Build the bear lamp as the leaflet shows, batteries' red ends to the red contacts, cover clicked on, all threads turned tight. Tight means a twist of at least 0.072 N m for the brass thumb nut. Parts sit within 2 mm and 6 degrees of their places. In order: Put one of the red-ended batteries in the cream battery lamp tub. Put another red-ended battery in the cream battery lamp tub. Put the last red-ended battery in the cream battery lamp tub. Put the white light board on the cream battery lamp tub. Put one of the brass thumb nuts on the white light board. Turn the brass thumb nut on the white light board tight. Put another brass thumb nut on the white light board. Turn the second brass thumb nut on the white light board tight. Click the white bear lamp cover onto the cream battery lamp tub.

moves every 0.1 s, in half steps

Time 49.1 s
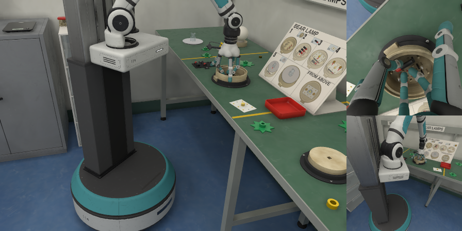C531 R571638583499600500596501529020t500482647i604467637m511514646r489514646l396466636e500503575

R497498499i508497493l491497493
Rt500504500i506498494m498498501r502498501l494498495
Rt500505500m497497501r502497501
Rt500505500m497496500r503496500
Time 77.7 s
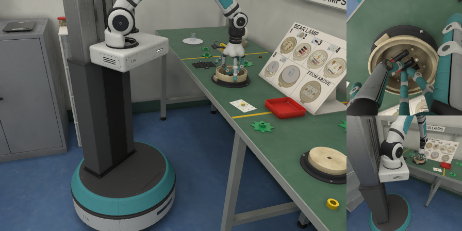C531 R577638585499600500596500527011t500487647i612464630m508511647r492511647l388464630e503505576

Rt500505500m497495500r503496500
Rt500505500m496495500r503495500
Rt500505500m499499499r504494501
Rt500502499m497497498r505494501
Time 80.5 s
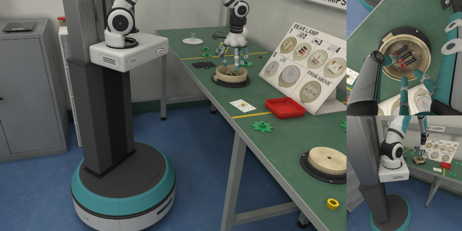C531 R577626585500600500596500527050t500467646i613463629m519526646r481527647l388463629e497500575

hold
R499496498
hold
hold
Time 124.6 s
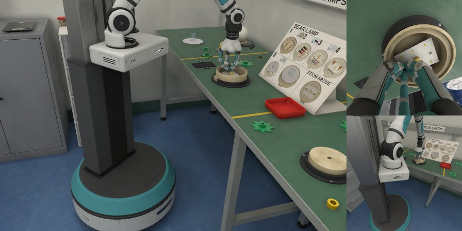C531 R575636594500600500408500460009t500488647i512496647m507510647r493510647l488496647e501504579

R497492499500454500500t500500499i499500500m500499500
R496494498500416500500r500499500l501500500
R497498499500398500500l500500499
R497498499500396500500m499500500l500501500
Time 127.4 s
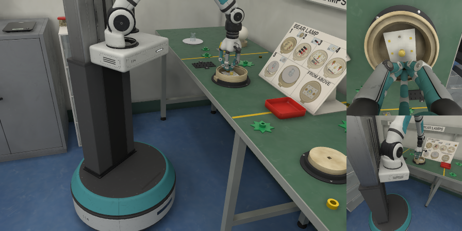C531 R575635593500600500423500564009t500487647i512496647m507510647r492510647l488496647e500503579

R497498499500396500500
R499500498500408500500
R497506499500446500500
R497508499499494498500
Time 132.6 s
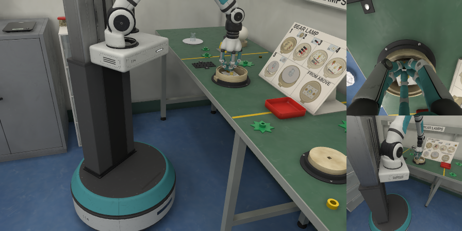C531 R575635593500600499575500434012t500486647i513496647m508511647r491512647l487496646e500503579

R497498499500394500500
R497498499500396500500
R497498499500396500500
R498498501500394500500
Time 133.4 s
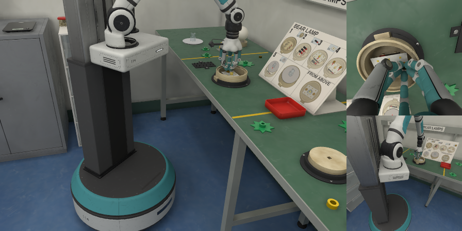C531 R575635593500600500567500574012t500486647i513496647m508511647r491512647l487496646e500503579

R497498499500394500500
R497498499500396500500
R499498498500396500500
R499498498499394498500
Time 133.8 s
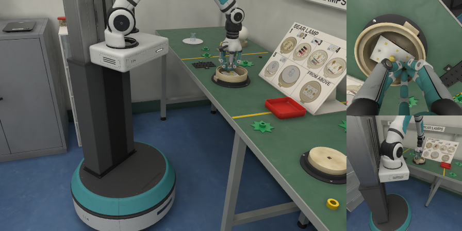C531 R575635593500600500496500600012t500486647i513496647m508511647r491512647l487496646e500503579

R497498499499394498500
R496498501500394500500
R497498499500396500500
R499498498500396500500
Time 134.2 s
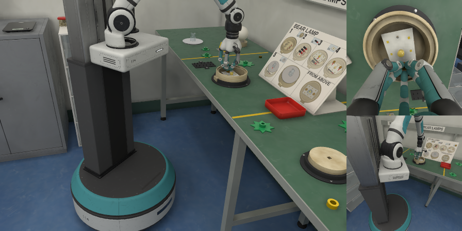C531 R575635593501600500427501569012t500486647i513496647m508511647r491512647l487496646e500503579

R497496499500394500500
R497496499500394500500
R497500499500414500500
R497506499500456500500
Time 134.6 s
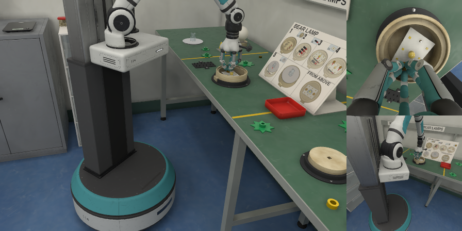C531 R575635593500600500400500508012t500486647i513496647m508511647r491512647l487496646e500503579

R497508499
R497508499
R497506499
R497504499500500500500
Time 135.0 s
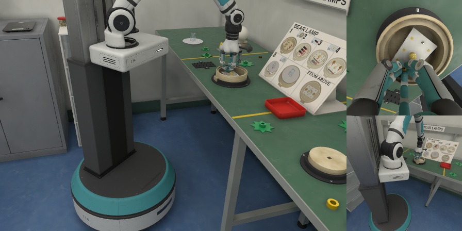C531 R575636593500600500400500507013t500486647i513496646m508511647r492512647l487496646e501504579

Rm501500499l499500501
Rt500501500r500499499
Ri500499500
Rt500503498i496501498m497497498r503496497l503501498
Rt500505497i492502496m495493496r505493496l507502496
R497504499500520500500t500505497
R497504499500560500500
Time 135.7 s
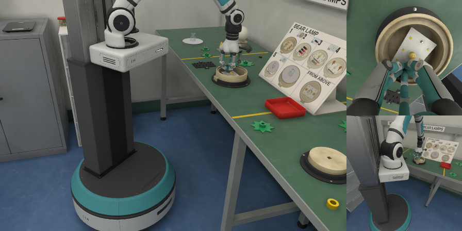C531 R575636593500600500402500517009t500488645i512496646m508510645r493510646l489497645e501504579

R497504499500592500500m496495497
R497504499500604500500
R497504499500606500500i494503496
R497504499500606500500i494502497
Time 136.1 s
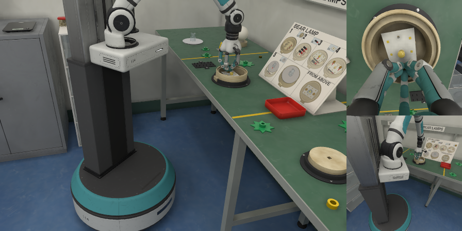C531 R575636594501600500439500580008t500488645i511496645m508509645r493510645l489497645e501504579

R497504499500606500500
R497504499500606500500
R497504499500606500500
R497504499500606500500
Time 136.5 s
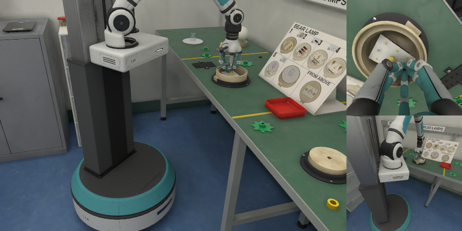C531 R575636594501600500512500599007t500488645i511496646m507509645r494509645l489496645e501504579

R497504499500606500500
R496504498500606500500
R496504498500606500500
R496504498500606500500
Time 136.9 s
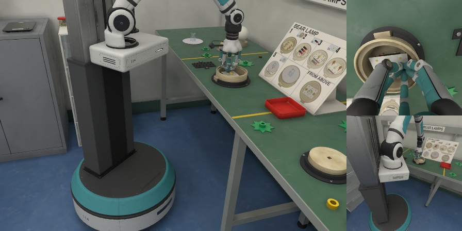C531 R575636594501600499578500563007t500488645i511496646m507509645r494509645l489497645e501504579

R496504498500608500500
R496504498500610500500
R496504498500610500500
R496504498500608500500
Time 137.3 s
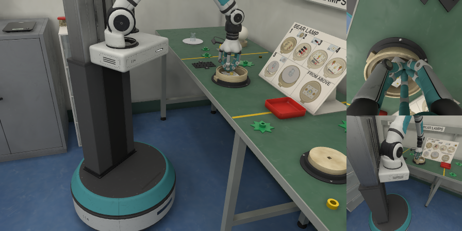C531 R575636594500600499599500489007t500488645i511496645m507508645r494509645l490497645e501504579

R496506498500608500500
R496506498500608500500t500504498i494503496m496496497r503494497l505501497
R496506498500610500500t500505498i493504496m495495497r504493496l506502497
R496506498502612499500t500505497i492504495m494494496r504492495l508502496
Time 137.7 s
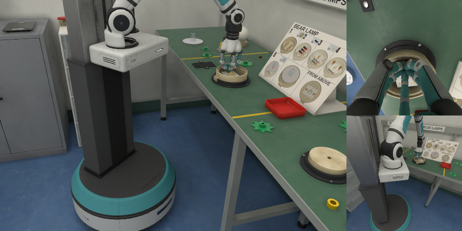C531 R575636593500600499562499422005t500489645i510495645m507508645r495509645l489498645e501504579

R496506498502612499500t500506497i491505495m493493495r504491495l509502495
R497508499501612502500t500507496i490505494m493492494r505491494l511502494
R496508501501612502500t500498502i503500502m501504502r497502502l497497502
R496506501500610500500t500501502
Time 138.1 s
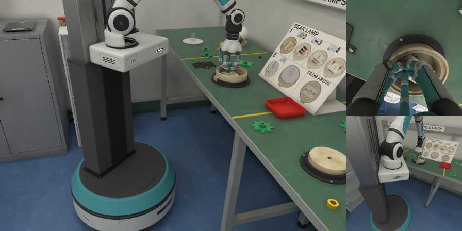C531 R575636593500600500487500401007t500489646i511495646m508509646r495510645l489498645e501504579

R496508501500608500500
R496508501500608500500t500504500
R496506498500608500500t500505500
R495506496500602500500
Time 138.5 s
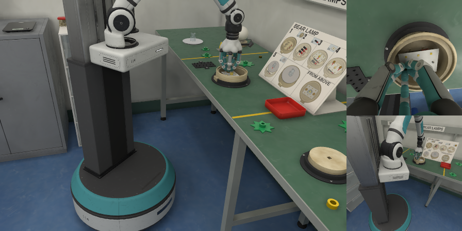C531 R575636594501600501421501439008t500492647i513496647m509511647r493511647l486496647e501504579

R495508496500568500500t500503499i497501498m497498498r500497499l502500499
Rt500504496i491502495m494493495r504493495l508502495
Rt500504497i490502495m493492495r505492496l509502496
R495508496r505493496l509502496
R496506498t500505498i491502496
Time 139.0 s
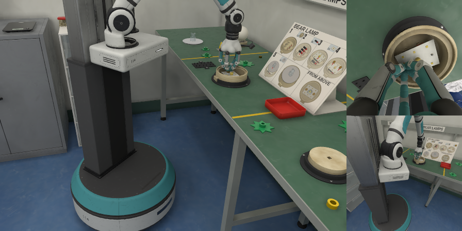C531 R575636594501600501410501455004t500493646i512497646m508509646r494508645l488497646e501504579

R496498498t500502498i494502497m496496497r502497497l505501497
R496492498499494503500t500495500i500500499m500501499r499502500l500499499
R496490498500456500500t500491500i504498500m502504500r496505501l496498500
R499492498500416500500t500491501m503505501l496498501
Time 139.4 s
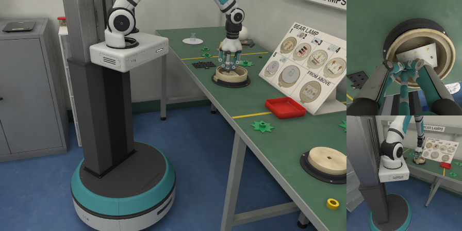C531 R574635593500600500422500437011t500487646i514495646m508511645r492511646l486495646e500503579

R497496499500398500500i503499500
R497498499500396500500m501502501l498500501
R497498499500394500500
R497498499500392500500
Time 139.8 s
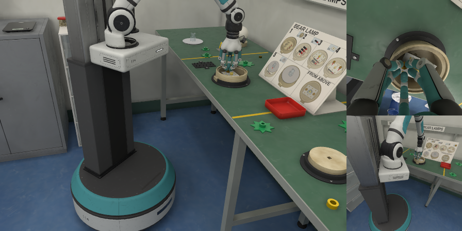C531 R575635593500600500489500401018t500483646i516495646m510514647r490513646l484495647e500503579

R497498499500392500500
R497498499500392500500
R498498501500392500500
R498498501500390500500
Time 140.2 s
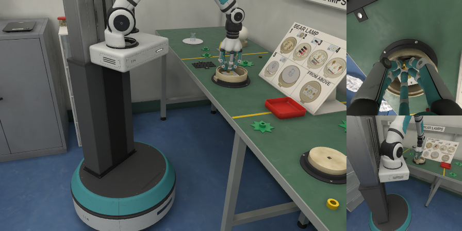C531 R575635594500600500564500423018t500483646i516495646m510514647r490513646l484495647e500504579

R497498499500390500500
R497498499500394500500
R497498499500396500500
R497498499500396500500
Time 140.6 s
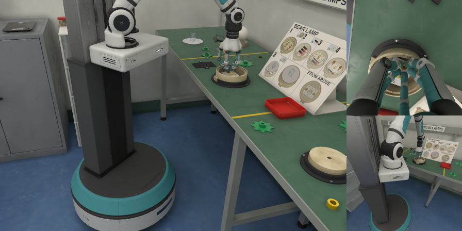C531 R575635594500600499600500491018t500483646i516495646m510514647r490513646l484495647e500503579

R499498498500396500500
R499498498500396500500
R497498499500396500500
R497498499500396500500
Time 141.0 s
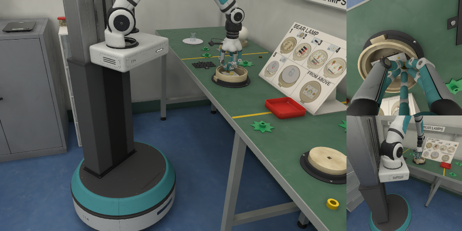C531 R575635593500600500578500563018t500483646i516495646m510514647r490513646l484495647e500503579

R497498499500394500500
R497498499500394500500
R497498499500396500500
R497498499499398498500
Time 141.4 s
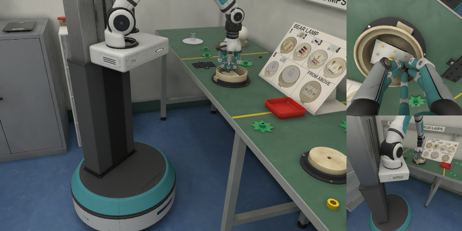C531 R575635593500600500512500599018t500483646i516495646m510514647r490513646l484495647e500503579

R497498499499396498500
R497498499500396500500
R497498499500396500500
R497498499500396500500
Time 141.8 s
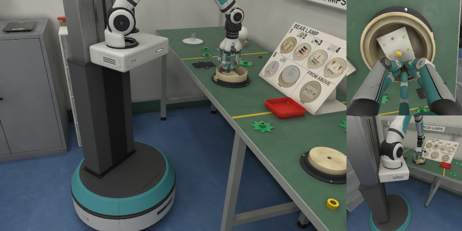C531 R574635593501600500440500580018t500483646i516495646m510514647r490513646l484495647e500503579

R497496499500396500500
R500498500500396500500
R500498500500396500500
R497500499500418500500
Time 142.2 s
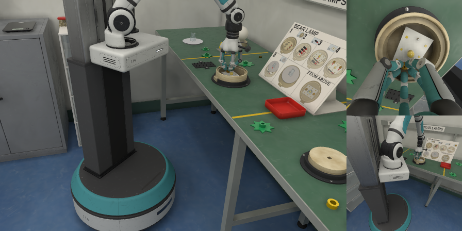C531 R575635593500600500401500517018t500483646i516495646m510514647r490513646l484495647e500503579

R497504499500460500500
R497508499
R497508499
R497506499
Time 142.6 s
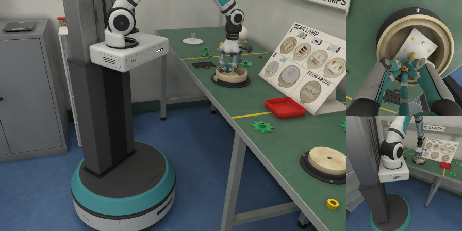C531 R575636593500600500400500507017t500483646i516495646m510514647r490513646l484495647e501504579

hold
Rr499501501
hold
Rr499502501l498499500
Rt500503500i498501500m498497500l503501500
Rt500505500i496501500m497496500r499501500l504501500
Rm497496500
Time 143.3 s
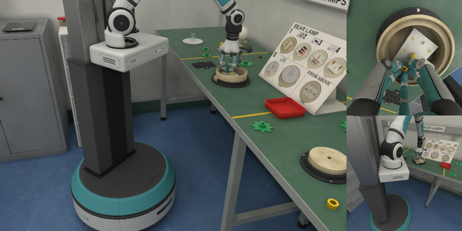C531 R575637593500600501400500507015t500486647i515495646m509513647r491513646l486496647e501504579

Rt500505500i496501500m500500499r499501501l500499500
Rt500504498i495502497m495493496r503496498l506502497
Rt500511493i484505490m488484488r510487491l517506489
Rt500512491i483506488m487482487r511485489l519506487
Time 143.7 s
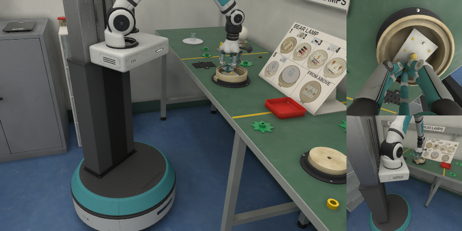C531 R575636593500600500400500507007t500490645i511496645m507510646r493510644l490497645e501504579

Rt500507495i490504494m492488492r506492495l512503493
R497504499500524500500t500503498i494502496m495493495r503495497l507502496
R497504499500566500500t500504497i493503495m494492494r504494496l508502495
R497504499500596500500t500505497i491503494r504493495l510502494
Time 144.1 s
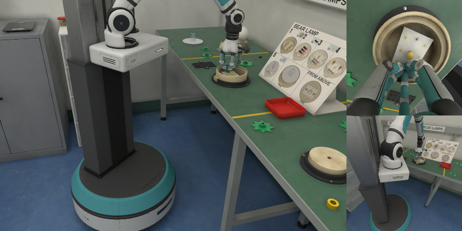C531 R575636593500600500407500537006t500490644i510496644m508508645r494510644l489498645e501504579

R497506499500606500500t500506497i490504494m492491493r504492495l511502494
R497506499500610500500t500507496m490490492r504491494l512502492
R497506499502610499500t500507496i488505493r505490494l513502492
R497506499502610499500t500508495i487506491m489490491r505489493l515502491
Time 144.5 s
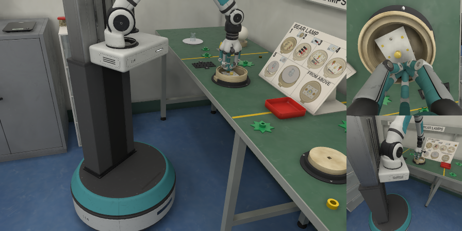C531 R575636594501600500460500592005t500491644i511495645m509506645r496510644l489500645e501504579

R497506499500610500500t500509495i486506491m488489490r506488492l516502490
R497506499500608500500t500509494i485507489m487488489r506487491l518501489
R498506497500578500500t500510494i484507489
R496506498500538500500t500511493i483508488m485487488r506486490l520501488
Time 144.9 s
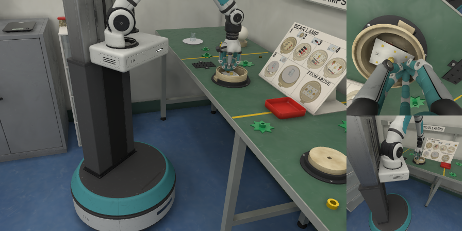C531 R575636594501600500522500598005t500490644i510494645m511505645r498510643l489502644e501504579

Rt500512492i482508487m484487486r506485489l521500486
Rt500513491i481509486m483486485r506484488
Rt500514491i480509485m483485484r505486490l523500485
R496506498500532500500i479509484m482484483r506486489l524501483
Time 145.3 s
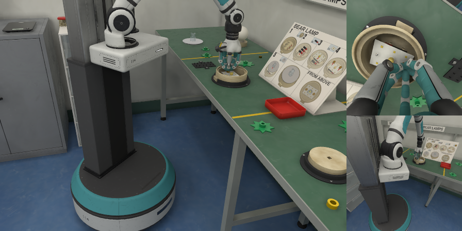C531 R575636593501600499526500597003t500491644i510494645m511506645r500507641l489503645e501504579

R496506498501576502500t500515489i478510483m481483482r506485488
R496506498501602502500t500516489i477510482m480483481r506485488l525500482
R497506499500610500500i477511482m480483481r506485488l526499482
R497506499500594500500l526497482
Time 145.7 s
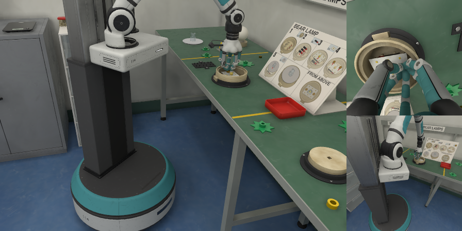C531 R575636593500600499582500557002t500491644i510493644m512503644r502506640l489507644e501504579

R496506501500554500500
hold
hold
R497496499i477511482m480484482r505487489l525499482
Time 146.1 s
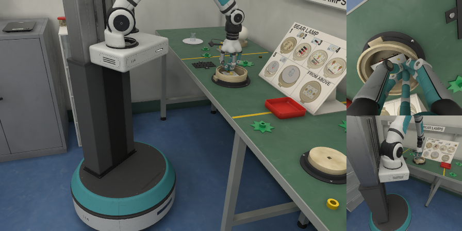C531 R575636593500600499589500545002t500492644i510493644m513503644r502505639l490506644e501504579

R496488501500498500500t500512492i481510486m482487486r503490493l521498486
R497486499500472500500t500503498i492506495m490496495r497499501l509496495
R497488499502450499500t500495502i502503501m496505501r492506506l498493501
R497492499502462499500t500494503i504502503m498507503r491507507l496493503
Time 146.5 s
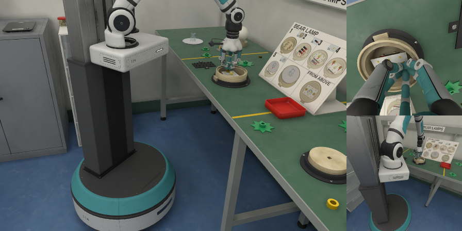C531 R575635594500600500577500564006t500489645i512494645m511507645r498508642l488500645e500503579

R496496498499486498500i503502501m497506501l496495502
R497502499r495502502l499497501
R498506501500500500500i500501500m499502500r497501501
R499508498l500499500
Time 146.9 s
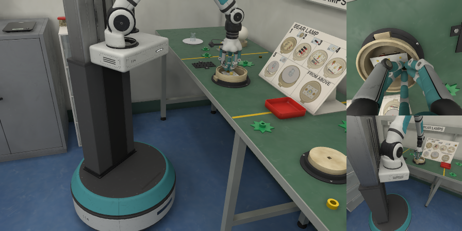C531 R575636594500600499575500566013t500485647i514496646m509511646r492512646l486496646e500504579

R499508498
R497508499
R497508499
Ri501500500
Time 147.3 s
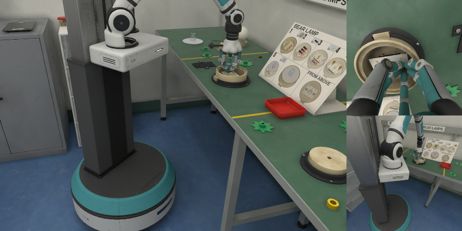C531 R575637594500600500575500566013t500485647i514496646m509512646r491512647l486496646e501504579

hold
Rm500501501
Ri501499501
R497504499500508500500
R497504499500544500500
R496504498500582500500
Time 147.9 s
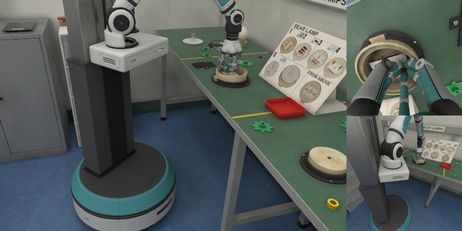C531 R575637594500600500587500549014t500485647i514494647m509511646r491512647l485496647e501504579

R496504498500568500500
R497504499500530500500i501502501
Rt500500499i502503501
Ri503504501r500499500
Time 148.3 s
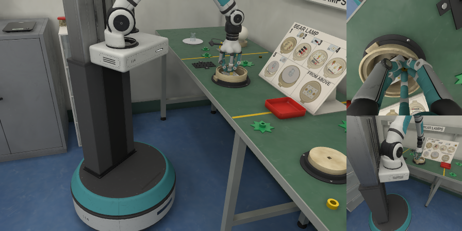C531 R575637593500600500596500529016t500485647i512493646m510513647r491513647l486496647e501504579

R497504499497504499500t500501499m498500500
R497504499497538499500t500501500
R497504499500578500500i504505501m498499499r500498499
R499504498500574500500i505505501
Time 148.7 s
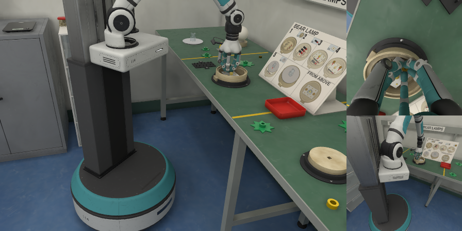C531 R574637593500600500600500494016t500485647i511493646m510514648r491512647l486496647e501504579

R499504498499540498500i506506501m498498498r501498499
Rm496497498
Ri507507502
hold
Rt500504500i504503501m497498498r500499499l504501500
Rt500503499i498504499m495495497r503496498l504501498
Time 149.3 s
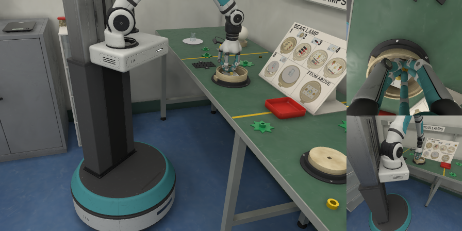C531 R574637593500600500599500485016t500486647i511493646m511514648r491512647l486496647e501504579

Rt500509495i489507493m489486491r509488492l513504492
Rt500504497i495505497m492492495r505493496l506502496
Rm493493495
Ri496506497l504501498
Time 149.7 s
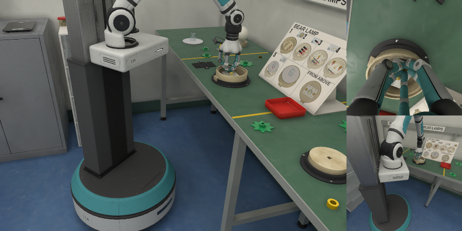C531 R575637594500600500599500484012t500488646i510492645m510512647r492511646l489497645e501504579

R497504499500518500500l504501498
R497502499500546500500i496507497
R496502498500548500500
hold
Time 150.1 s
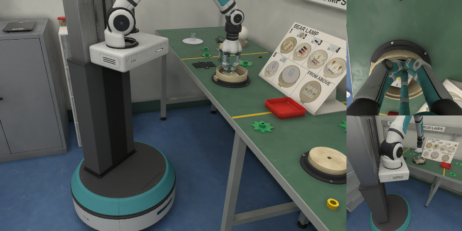C531 R575637594500600500593500462012t500488645i509492645m512511647r493512646l489497645e501504579

hold
R497504499498508501500i497508497m491495495r503492496l504499498
R497504499498536501500i496506497
R498504497500562500500m490496495
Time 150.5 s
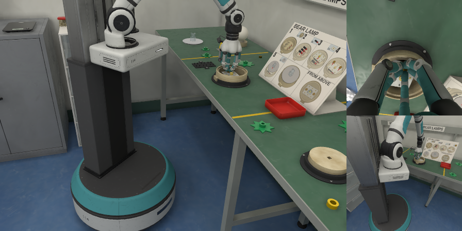C531 R575637594500600499587500451011t500488645i510493645m511510647r493512646l489497645e501504580

R496504498500548500500m491497496
R496506498500520500500m495499498r502493496
Ri494505497m496496498r503495497l505502498
Rt500504498i493505496m495495497r504494496l506502497
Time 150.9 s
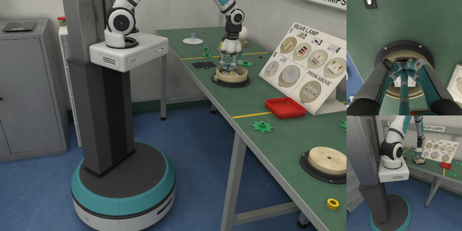C531 R575636594501600500575499434007t500488645i511494645m507509644r494509645l490496645e501504579

R494508499499506503500t500505497i492505495m495494496r505493495l507502496
R494508499501536502500t500506497i490506494m494493495r505492495l508503495
R493508497500562500500m493492494r506491494l509503494
R493508497500548500500t500507496i489506493m492492493r506490493l511503493
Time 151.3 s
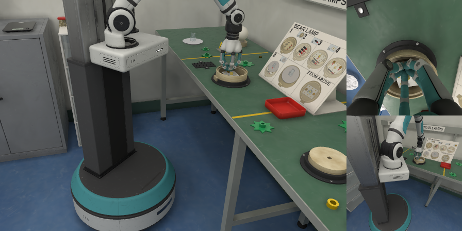C531 R575636594500600500557500418005t500489645i510494645m508507645r495509644l490498645e501504579

Ri488507493m490491493r506489493l512502493
Rt500508495i487507492m489490492r506488492l513503492
R494508499499502503500i485508491m488489491r507487491l514503491
Rt500509494i484508490m488489490r507487490l515503490
